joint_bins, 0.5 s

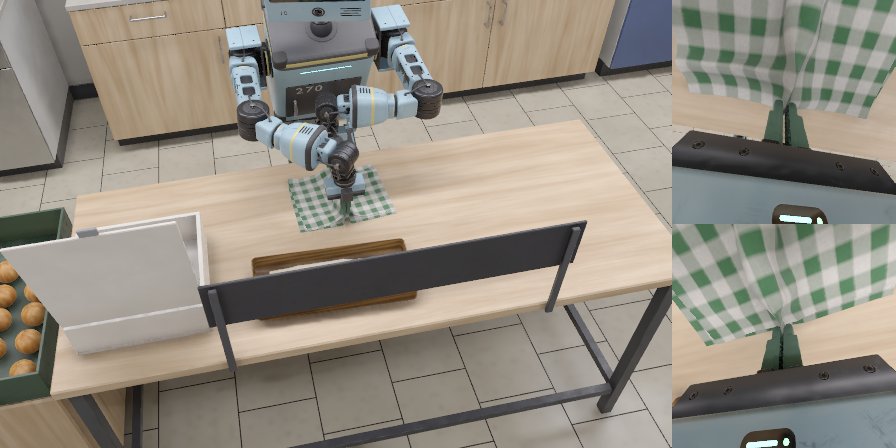R joints 121 7 -94 59 94 -87 -127, 615 -41 53, -2 1 -100, 3 100 1, 2. L joints 117 8 -89 108 83 -93 99, 392 -40 55, 7 0 -100, -3 -100 -1, 5. Torso joints 363. Base. Camera 1953 -321 1386, -69 13 -71, 22 98 -3

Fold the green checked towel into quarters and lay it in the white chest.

127 136 121 151 124 140 143 0 128 128 128 128 128 128 128 16 128 128 128 128
